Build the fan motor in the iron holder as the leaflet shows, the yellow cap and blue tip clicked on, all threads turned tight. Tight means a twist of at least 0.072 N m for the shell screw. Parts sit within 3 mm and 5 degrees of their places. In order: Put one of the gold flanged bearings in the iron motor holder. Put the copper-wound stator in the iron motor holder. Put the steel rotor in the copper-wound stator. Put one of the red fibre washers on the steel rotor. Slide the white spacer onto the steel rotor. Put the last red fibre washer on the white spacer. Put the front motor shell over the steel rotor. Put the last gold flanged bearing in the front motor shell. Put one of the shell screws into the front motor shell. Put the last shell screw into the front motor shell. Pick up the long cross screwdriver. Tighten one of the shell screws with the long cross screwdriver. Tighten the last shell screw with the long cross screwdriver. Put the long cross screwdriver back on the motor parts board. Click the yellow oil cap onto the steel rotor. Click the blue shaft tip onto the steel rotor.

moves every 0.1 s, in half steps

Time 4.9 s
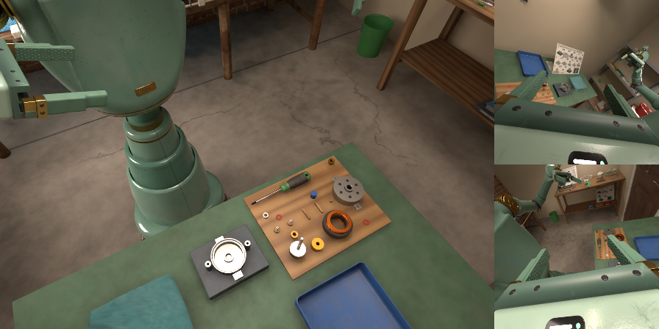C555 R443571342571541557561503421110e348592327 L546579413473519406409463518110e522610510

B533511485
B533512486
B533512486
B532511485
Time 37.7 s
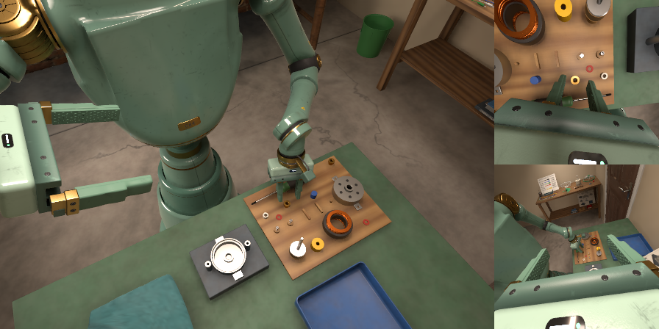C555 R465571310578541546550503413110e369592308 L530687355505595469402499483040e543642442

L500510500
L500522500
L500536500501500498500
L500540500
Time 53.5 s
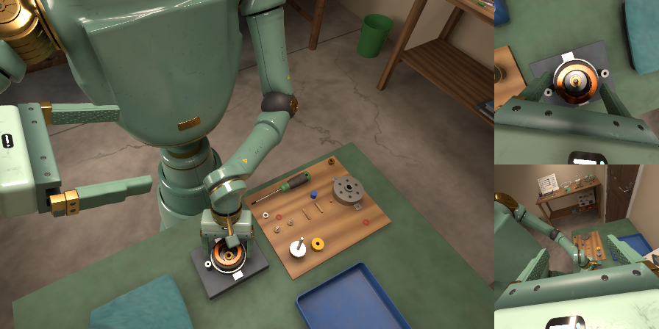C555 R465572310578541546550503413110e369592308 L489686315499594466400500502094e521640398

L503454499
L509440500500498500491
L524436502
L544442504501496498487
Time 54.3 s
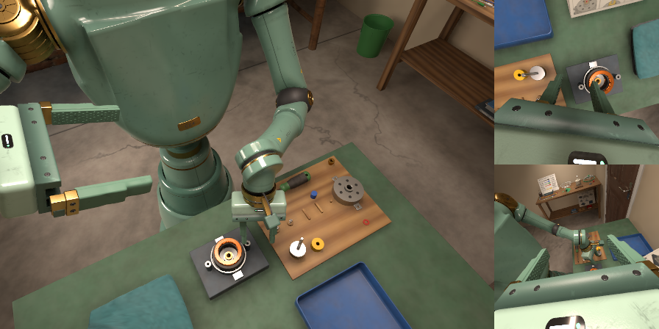C555 R465572310578541546550503413110e369592308 L509666316501594465400500496039e531638399

L600474510500490500500e547488519
L589480508501492498491e543486517
L578488507501494498500e537488516
L568496506
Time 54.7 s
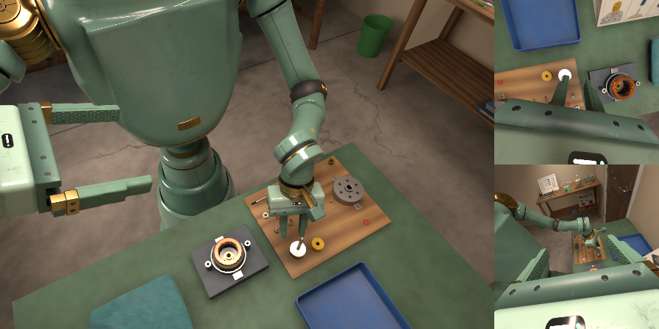C555 R465571310578541546550503413110e369592308 L526663318503594466400500491029e540635403

L550506505500496500500
L530510503
L514508503
hold
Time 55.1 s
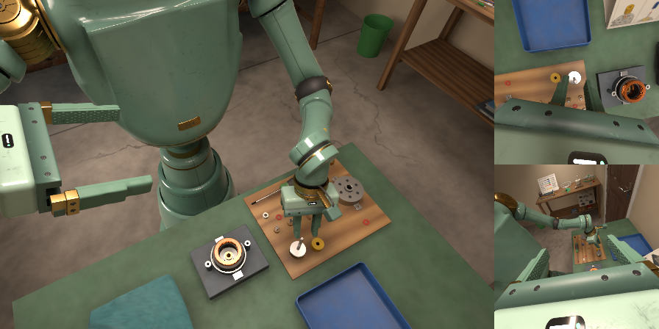C555 R465571310578541546550503413110e369592308 L534664319504594466401500489029e543634405

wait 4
L497498501
hold
hold
L499500502
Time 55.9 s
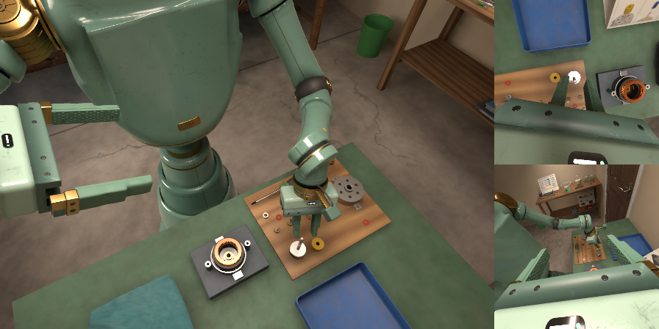C555 R465571310578541546550503413110e369592308 L533664319504594466401500489029e543635405

L499510502
L498522503
L498538503
L499550502
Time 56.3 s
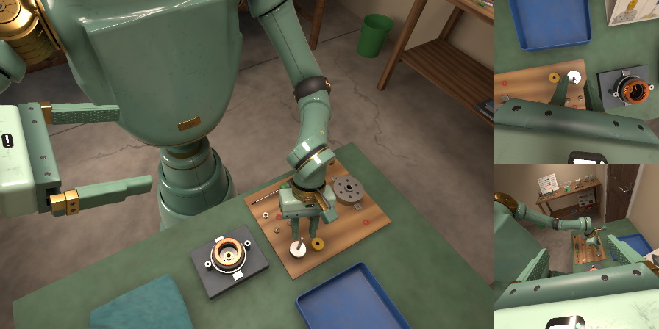C555 R465571310578541546550503413110e369592308 L533669319504594466401500489029e543636407

L501546503
L499534502
L499522502
L499516502
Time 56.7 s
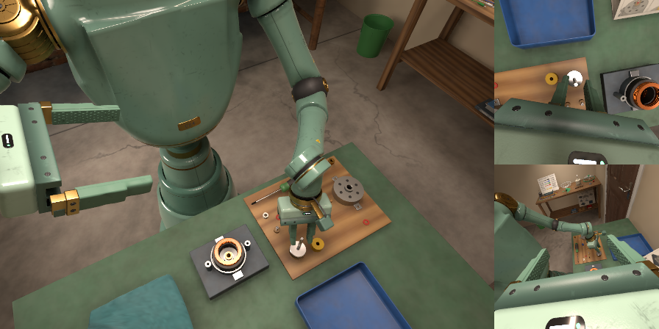C555 R465571310578541546550503413110e369592308 L533677319504594466401500489029e542637408

hold
hold
hold
L500500500500500500471
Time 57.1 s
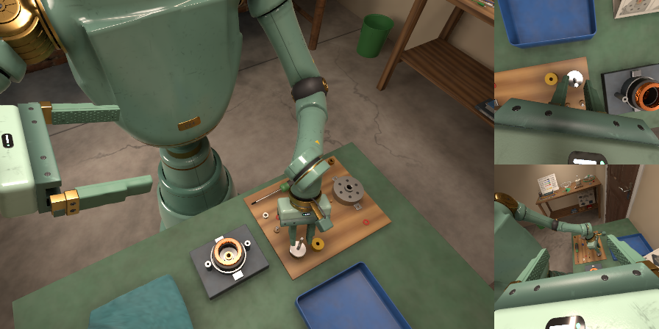C555 R465571310578541546550503413110e369592308 L533678319504594466401500489029e542637409

hold
hold
hold
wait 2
L499488502e496502500
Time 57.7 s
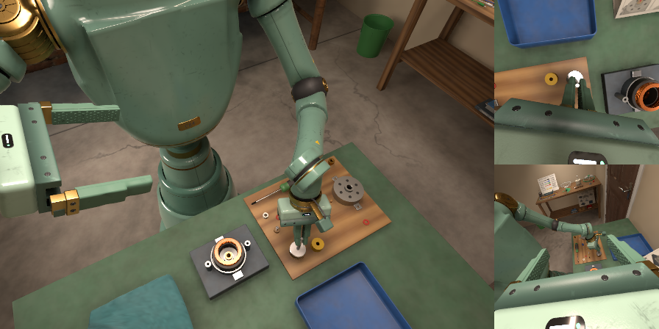C555 R465571310578541546550503413110e369592308 L533678319504594466401500489007e541637409

L499474502e497500496
L496452500e503494490
L491438500e504490484
L478436499500502500500e497492480
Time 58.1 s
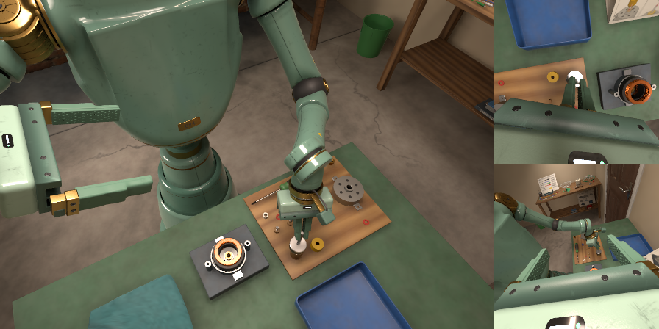C555 R465571310578541546550503413110e369592308 L532668319504594466401500489007e542636407

L460444498498504499500
L440458497498504499500
L426470498500506500500
L408472497500506500500
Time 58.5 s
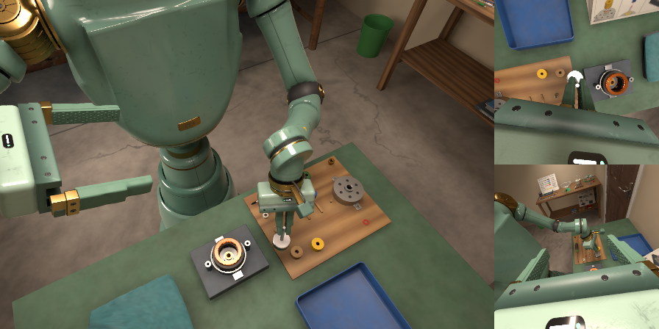C555 R465572310578541546550503413110e369592308 L518660319503594466400501493007e538636402

L396470497499506502500
L401472497499508502500e445506467
L411480499500508500500
L420488499
